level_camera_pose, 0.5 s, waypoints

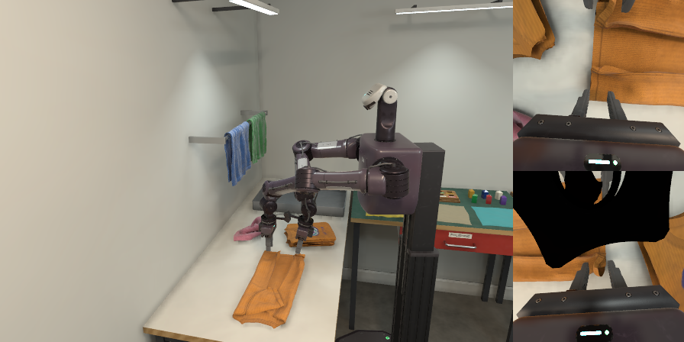R 162 858 1500, -20 98 5, 26 0 97, 35. L 29 863 1535, 0 100 0, -26 0 -97, 33. Base. Camera 1713, -1 31 95, 100 4 0
R540714625480598505526500597035 L507716634500600500474500403033 B500500500

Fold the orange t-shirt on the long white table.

R541722623480598506525500597035 L507723633500600499474500403036
